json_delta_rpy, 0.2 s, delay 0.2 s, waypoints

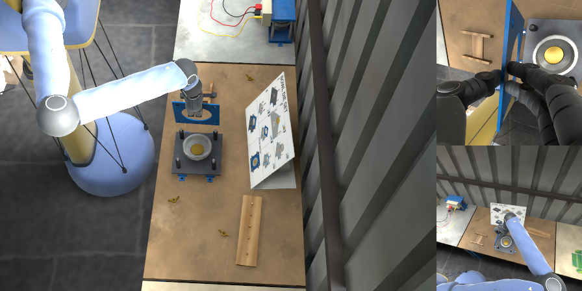R 594 -438 289, 2 37 -93, -5 -93 -37, 0, tips 0 -18 176, 15 5 176, -15 3 176. Base. Camera 676 -1592 1811, 0 54 -84, 100 -1 -1

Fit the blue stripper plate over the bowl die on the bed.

{"arm": {"position": {"x": 2.1, "y": -4.2, "z": -32.3}, "rotation": {"roll": 0.5, "pitch": -0.3, "yaw": 0.9}, "thumb": {"thumb_x": 0.0, "thumb_y": 18.6, "thumb_z": -8.7}, "index": {"index_x": 0.0, "index_y": -13.3, "index_z": -6.5}, "middle": {"middle_x": 0.0, "middle_y": -15.2, "middle_z": -8.2}}, "base": {"forward": 0.1, "left": 0.4, "turn_left": 0.0}}
